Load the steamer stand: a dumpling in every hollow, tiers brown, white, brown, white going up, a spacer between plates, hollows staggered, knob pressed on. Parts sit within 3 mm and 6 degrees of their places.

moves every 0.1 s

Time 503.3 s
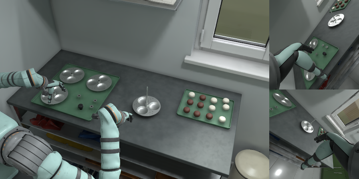C543 R484730436500600500554500584080t513490603i518589604m503590605e470728356 L401729485500600500446500416080t513510603i518411604m503410605e324713493

R499498499 L499499499
B500497502
B502491506
R500499499 L500498499 B504482512
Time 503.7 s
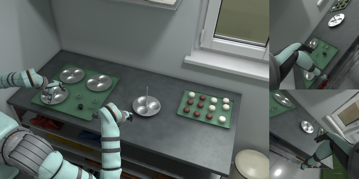C543 R485729437500600500553500585080t513490603i518589604m503590605e472728356 L401729485501600499447500415080t513510603i518411604m503410605e325713492

B506472517
B507463522
B509456528
B511450532
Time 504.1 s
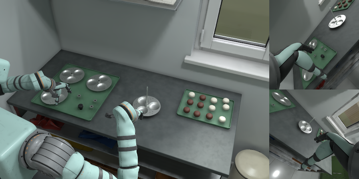C543 R499730440500600500546500589080t513490603i518589604m503590605e489728358 L411729481500600500454500411080t513510603i518411604m503410605e333713484

B512444536
B513439538
B514436540
B515434542
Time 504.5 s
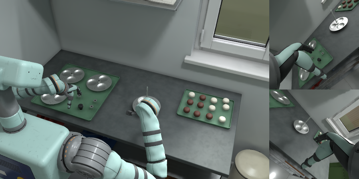C543 R518730446500600500535500594080t513490603i518589604m503590605e518728364 L426729477500600500465500406080t513510603i518411604m503410605e348713470

B515434542
B514435541
B514437540
B513440538
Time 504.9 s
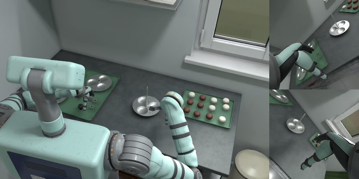C543 R538730456500600500523500597080t513490603i518589604m503590605e548728375 L443729474500600500477500403080t513510603i518411604m503410605e366713458

B512445535
B511451532
B509457527
B507465522
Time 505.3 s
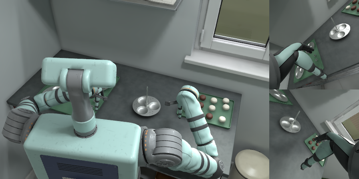C543 R552730465500600500514500599080t513490603i518589604m503590605e570728385 L456729474500600500486500401080t513510603i518411604m503410605e380713450

B506473517
B504482511
B501492505
hold
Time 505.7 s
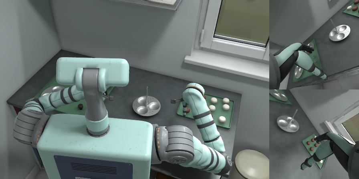C543 R556730468499600500511500599080t513490603i518589604m503590605e578728390 L459729474500600500489500401080t513510603i518411604m503410605e386713447

hold
hold
hold
hold
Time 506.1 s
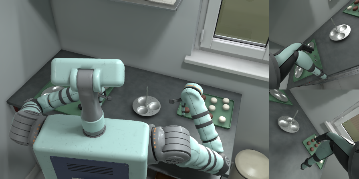C543 R555730467500600500511500599080t513490603i518589604m503590605e578728389 L458729474500600500489500401080t513510603i518411604m503410605e386713448

hold
hold
hold
hold
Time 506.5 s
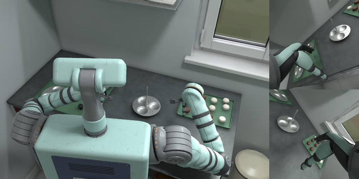C543 R555730467500600500511500599080t513490603i518589604m503590605e578728389 L459729474500600500489500401080t513510603i518411604m503410605e386713448

L498499501499500500500
L496500508497500501500e494490505
L491501519494499502500e487475510
L483497532491497500500e480461513
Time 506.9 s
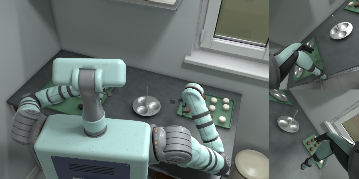C543 R555730467500600500511500599080t513490603i518589604m503590605e578728389 L456729480499600493490493401080t513510603i518411604m503410605e384708450

L476486545490495496500e474450512
L471470556491492490500e472441509
L467450564496489484500e472437502
L463432566503488479500e472439494
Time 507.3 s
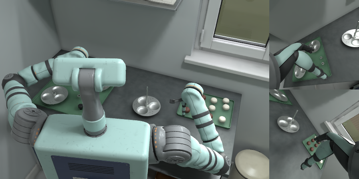C543 R555730467500600500511500599080t513490603i518589604m503590605e578728389 L443714506518597484501483401080t513510603i518411604m503410605e372683453

L460420562509488477500e473445487
L462421550513490478500e478458485
L468433535513492483500e485470487
L480458519508495490500e492482493
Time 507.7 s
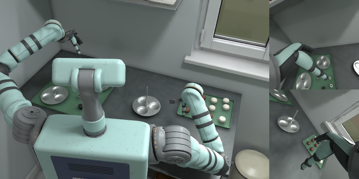C543 R555730467500600500511500599080t513490603i518589604m503590605e578728389 L428683526546589504512498401080t513510603i518411604m503410605e363663448

L492482507504498496500
hold
hold
hold
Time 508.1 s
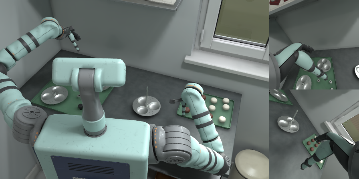C543 R555730467500600500511500599080t513490603i518589604m503590605e578728389 L428681527547588506512500401080t513510603i518411604m503410605e362661447

hold
hold
L499498498
L500497497
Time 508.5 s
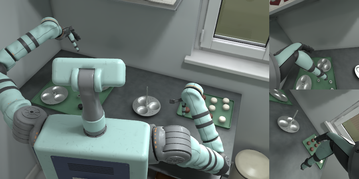C543 R555730467500600500511500599080t513490603i518589604m503590605e578728389 L427681527547588506512500401080t513510603i518411604m503410605e362661446

hold
hold
hold
R499499501500499500500
R496499508498495500500e503495510
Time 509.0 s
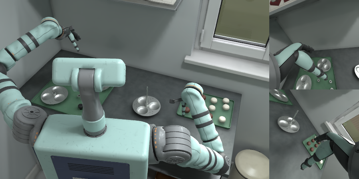C543 R554730468500600499510501600080t513490603i518589604m503590605e578728390 L428681527547588506512500401080t513510603i518411604m503410605e362661446

R492500518496490500500e506487521
R489500527494486500500e508479530
R489498535492484500500e509471538
R493493540491482499500e510461544 L499499499
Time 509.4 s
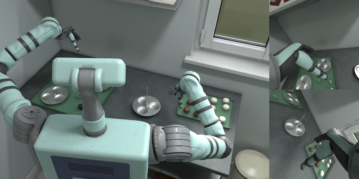C543 R550730481502599488488512598080t513490603i518589604m503590605e581719402 L428681527547588506513500401080t513510603i518411604m503410605e362661446

R500487543492483499500e510452544
R511478544494487499500e509445541
R524467544497492500500e507439535
R536455542e504436528
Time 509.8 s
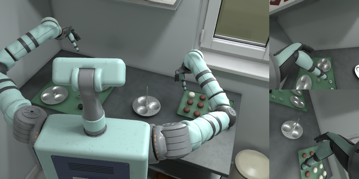C543 R557720501506598479471521593080t513490603i518589604m503590605e585696420 L427681527547588506513500401080t513510603i518411604m503410605e361661446

R545444537504502501500e502436520
R551438530508505502500e502439510
R553435522511507502500e501446504
R550438514512508501500e499457501
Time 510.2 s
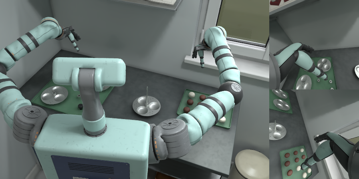C543 R578694514502599490478510597080t513490603i518589604m503590605e585669426 L427681527547588506513500401080t513510603i518411604m503410605e361661446

R542448507511507501500e500466497
R529463502508505501500e499478497
R515480499505503500500e500492499
R505490500
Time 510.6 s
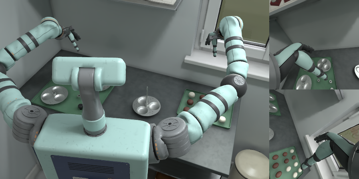C543 R589681516500600500484500599080t513490603i518589604m503590605e585659424 L428680527547588506512500401080t513510603i518411604m503410605e361660446

hold
hold
hold
hold
hold
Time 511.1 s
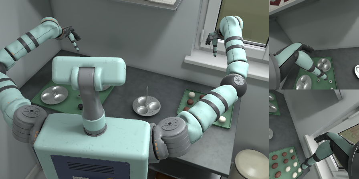C543 R589681516500600500484500599080t513490603i518589604m503590605e585659424 L428681527547588506512500401080t513510603i518411604m503410605e361660446

R499498497
R499497496
R499497497
hold
hold
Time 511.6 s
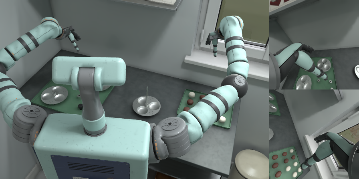C543 R589680516500600500485500599080t513490603i518589604m503590605e586659424 L428681527547588506512500401080t513510603i518411604m503410605e361660446

R499499499e498500502 L500499499e501504502
R499502499e498505503 L500502499e501507502
R499507499e499512504 L499507499e502511502
R499511499e500517504 L499511499e501515503
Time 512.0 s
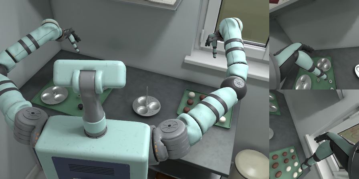C543 R588683516500600500484500599080t513490603i518589604m503590605e586661424 L428683527547588506512500401080t513510603i518411604m503410605e361663446

R500514499e500520504 L500514499e500518504
R500519498e501525504 L500519499e499523504
R500521499e502525503 L500521499e499523503
R499520499500500500500e502521503 L500520499500500499500e499520503
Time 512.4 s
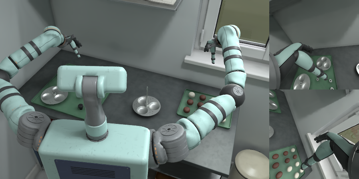C543 R589693516500600500484500599080t513490603i518589604m503590605e587671425 L428693527547588506513500401080t513510603i518411604m503410605e361672447

R499519498e502521503 L500519499e500520504
R499515498e502519503 L499515499e500518505
R500517499e502521504 L499517499e500520504
R500516499e501521505 L499516499e499520505
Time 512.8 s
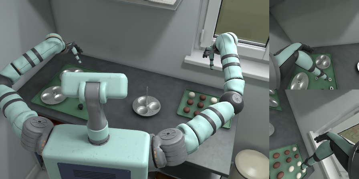C543 R589702516500600500485500599080t513490603i518589604m503590605e589681425 L428701527548588506513500401080t513510603i518411604m503410605e360681448

R499516499e502520504 L500516499500500500500e500519505
R499517498e502521504 L500517498e499519505
R500514498e502519504 L500514499e499518505
R500516499e502520504 L500517499e499521506
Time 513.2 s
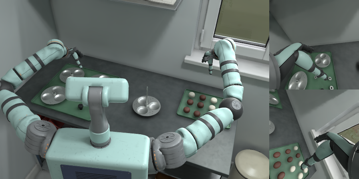C543 R589709516500600500484500599080t513490603i518589604m503590605e591690425 L428709527548588506513500401080t513510603i518411604m503410605e359689449

R499520499499500500500e503523505 L499520499499500500500e499523505
R499521499e503525504 L499521499e499523505
R499518499e503523504 L500518499e499521505
R500518499e503522503 L499518499e499521505
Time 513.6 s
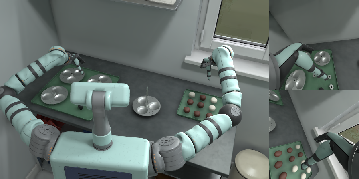C543 R589719517500600499485501599080t513490603i518589604m503590605e593700426 L428719528548588505513499401080t513510603i518411604m503410605e358698451

R500516498e503521503 L499517498e499521505
R499516498e503521504 L500516499e499520505
R499516499e503521504 L500516499e499520506
R500519500e504523504 L500519499e499523506
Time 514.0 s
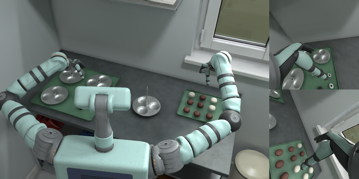C543 R589727516500600499485501599080t513490603i518589604m503590605e595709426 L428727528547588505513499401080t513510603i518411604m503410605e357707452

R500521499e504525504 L499521500e498525506
R499520499e504525503 L500520499e499523506
R500517498e503522504 L500517498e499521506
R500515498e503520504 L499515498e499520506
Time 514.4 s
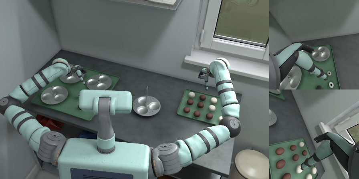C543 R589736517500600499485501599080t513490603i518589604m503590605e597719427 L428736528547588505513499401080t513510603i518411604m503410605e355717454

R499517498e503522504 L499517499e499522506
R499517499e503522505 L500517499e499522506
R500516499e503521504 L500517499e499521506
R500517499e503522504 L499517498e499522506
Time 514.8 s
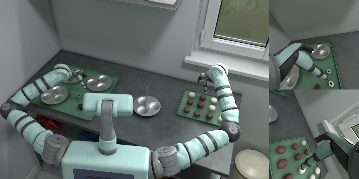C543 R589745517500600499485501599080t513490603i518589604m503590605e599728427 L428745528548588505513499401080t513510603i518411604m503410605e354725456

R499516498e503521504 L499516499e499522506
R499514498e503520504 L500515498e499520506
R500514498e503522504 L500514498e499522506
R499514498e503522505 L499513498e499523507
